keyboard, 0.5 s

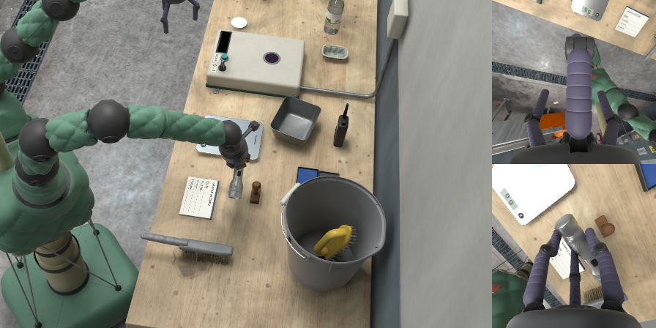R 40 1495 1091, 14 93 35, 98 -8 -17, 43. L -157 1176 1357, 0 100 0, 60 0 -80, 102. Camera 1649, 4 81 58, 100 -4 0

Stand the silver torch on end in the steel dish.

R> d57 r47 w85 i20 e3 l6 x11
